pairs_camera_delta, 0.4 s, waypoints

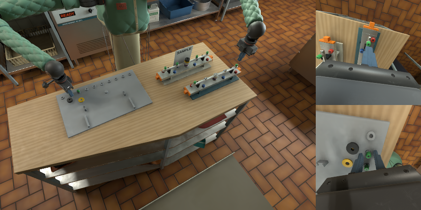R -546 -74 1106, -4 55 84, -75 -57 34, 30. L 529 -298 1152, -5 55 84, 48 75 -46, 0. Base. Camera 938, 5 -55 -84

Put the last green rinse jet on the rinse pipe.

R: position x=+0 y=+0 z=+0 grip=-30 | L: position x=+0 y=+0 z=+0 rotation rx=+0.0 ry=-0.1 rz=+0.0 grip=+1 | base forward=+0 left=+0 turn_left=+0.0
